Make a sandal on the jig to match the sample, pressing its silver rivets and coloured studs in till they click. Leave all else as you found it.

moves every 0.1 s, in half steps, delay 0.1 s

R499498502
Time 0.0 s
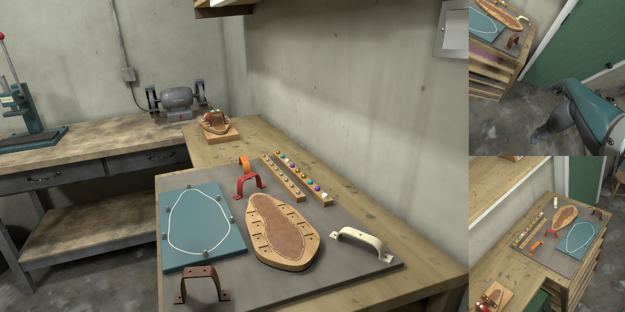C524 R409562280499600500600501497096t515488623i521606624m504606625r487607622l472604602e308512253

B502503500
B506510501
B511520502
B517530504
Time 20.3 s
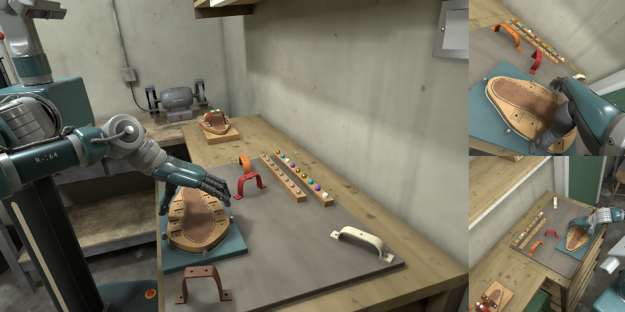C524 R468586385503600501598497521096t515478618i521615619m504616620r488616616l472614595e386536319

R510472425501510503500m500494503r500494503l500495503
R513480410499512502500t500503502l500497502
R512482404499512502500t500500499i500495502m500497501
R513482402499512502500t500498499i500500501m500499501
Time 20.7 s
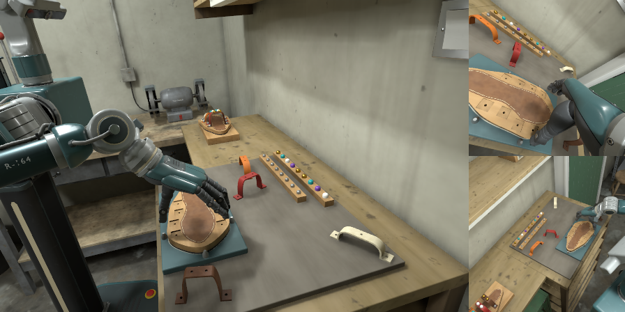C524 R471580367502600501599498513096t515486622i521607623m504608624r488608621l472604602e379537318

R515482404499512502500t500501500
R513482405499512502500t500501501
R512484407499512502500
R509490422499510502500
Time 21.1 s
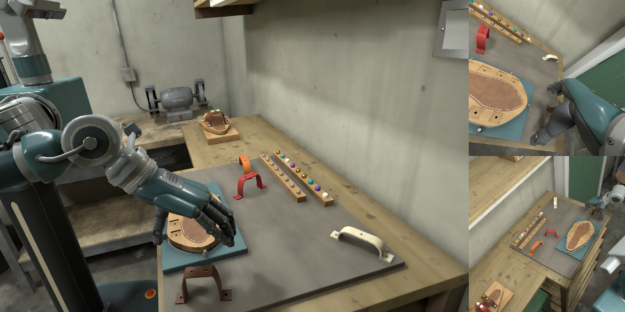C524 R475576346500600501600500504096t515486622i521605624m504607625r488608621l472603603e373538318

R508498442
R504512469498502499500
R500522490
R498516499
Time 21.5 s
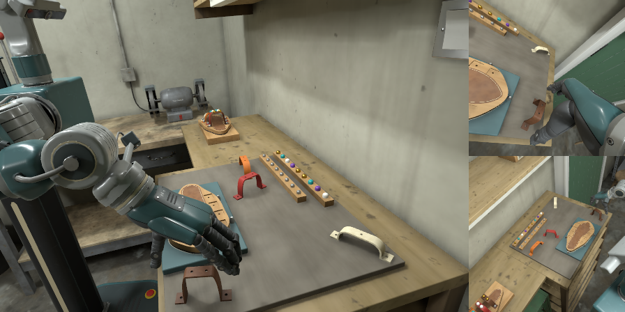C524 R476578335500600501600500501096t515487622i521605624m504607625r488608621l472603603e373538318

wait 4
R498498503
hold
R499498504
hold
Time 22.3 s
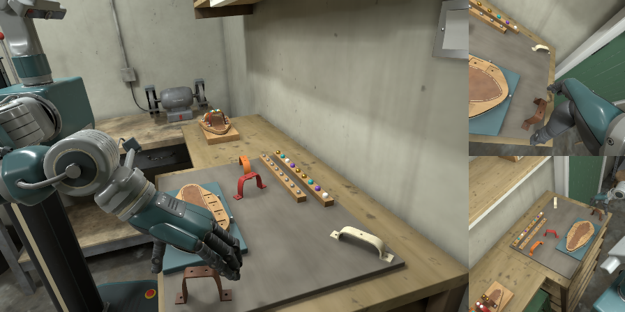C524 R476579335500600500600500501096t515487622i521605624m504607625r488608621l472604603e372539318

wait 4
Ri499502499m500499500
Ri498501499m500481498r500490502l499500500
Rt500501500i496501499m500452484r500462497l502477506
Ri495502499m501443461r502438471l506446495
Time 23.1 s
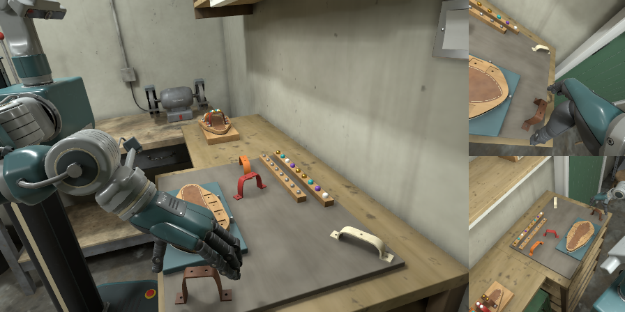C524 R477579335500600500600500501096t515487622i520604625m504601625r488606621l472604603e372539318

Rm502461458r502447448l507439467
Rm501485472r503475453l504463455
Rm501497489l501491468
Rm500499494l500501486
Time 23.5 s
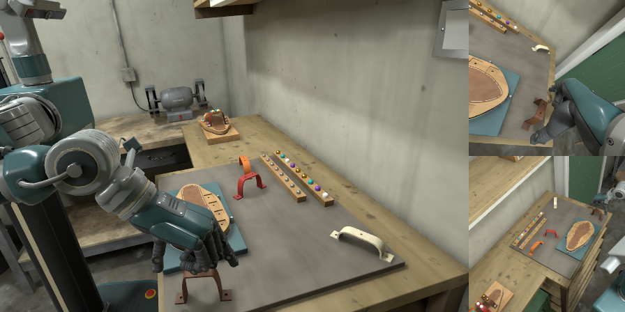C524 R477579335500600500600500500072t515488622i515605624m506544581r490540574l478538575e372539318

Rm500500495r500500498
Rr500500498l500501497
Rl501500498
hold
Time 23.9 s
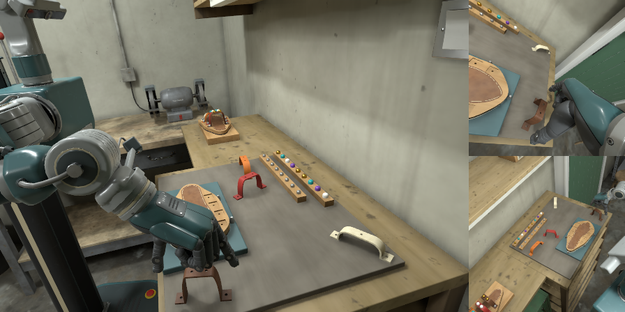C524 R477579335500600500600500500072t515488622i515606624m506543574r490540566l478539561e372539318

hold
R499506502t500510502i500497501
R499514502t500512502i500492502
R501520503i500489501
R501522503t500506500i500493500
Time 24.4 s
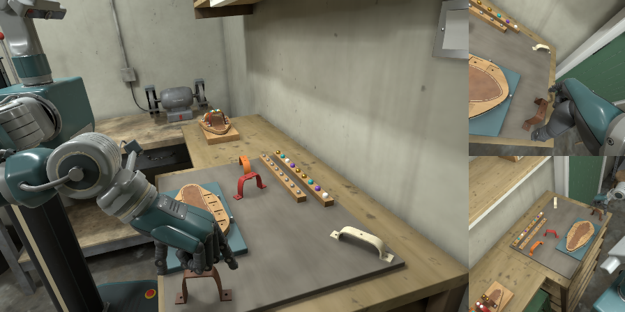C524 R477581335500600500600500501062t515496624i515602625m506543574r490540566l479539560e372539318

R500522500t500505500i500496500
R500520500t500503500i500498500
R499514502t500507501i500492501m500500498r500501499l500500498
R498510503t500502500i500498500m501500500r500501500l500500499
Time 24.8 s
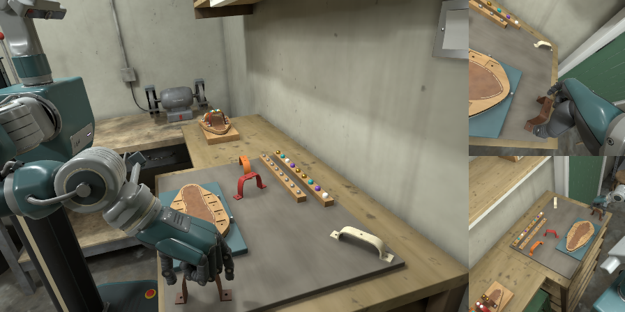C524 R477586335500600500600500501051t515503624i515593625m506543574r490540566l479539560e372539318

R498504503t500499500i500499500m500500501r500500501l500500501
Rm500500501r500500501l500500501
Rt500502500i500498500
Rt500508500i500492500
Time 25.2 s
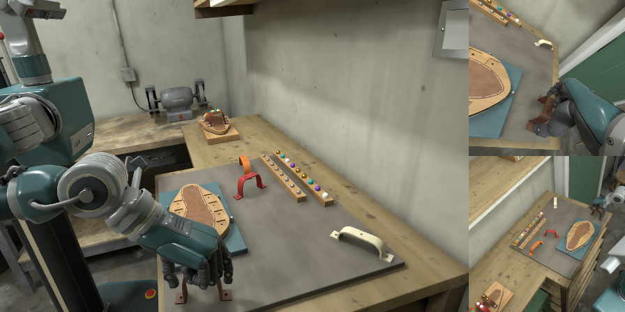C524 R477587335500600500600500501048t515504625i515590626m506543574r490540566l478539560e372539318

Rt500511500i500489500
Rt500510500i500489500
Rt500503500i500497500m500500499r500500499l501500499
Rt500506499i500494499m500500497r500500497l501500497
Rt500507499
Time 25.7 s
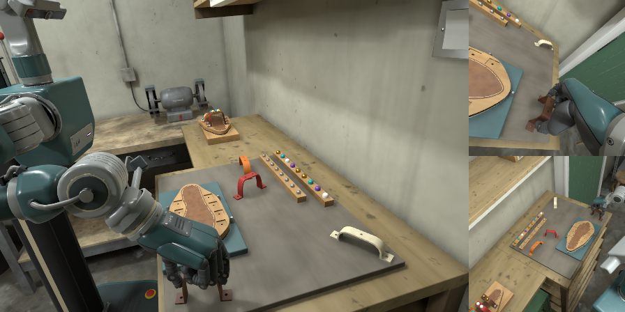C524 R477587335500600500600500501036t515512625i515582626m506543574r490540566l479539560e372539318

Rt500509499i501491499m500500497r500500497l501500497
Rt501510499m500500497r500500497l501500497
Ri501490499m500500497r500500497
Rm500500497r500500497l500500498
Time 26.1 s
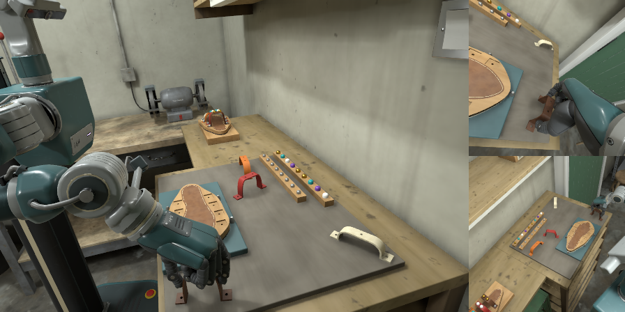C524 R477587335500600500600500501035t515513624i515581625m506544570r490540561l479539555e372539318

Rm500500497r500500497l500500498
R499494502
R499488502m500500497r500501498l500501498
R498474503
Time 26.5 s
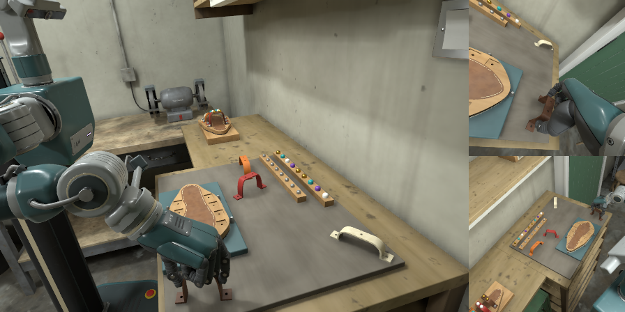C524 R477587335500600500600500501035t516513624i515581625m506544566r490540558l479539553e373539318

R496462507
R494452523500498500500m500501498r499501499l500501499
R491448542503496499500
R487460566506492502500
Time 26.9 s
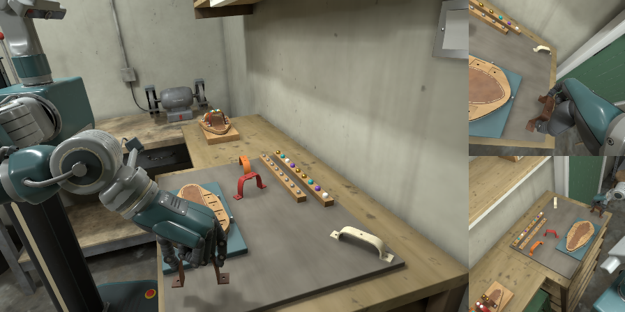C524 R477578338500600501600500501035t516513624i515581625m506544563r490541557l478541551e373538318

R484478584508490503500r500501499l500501500
R483490593509488501500
R481492593509488501500
R481492593509488501500
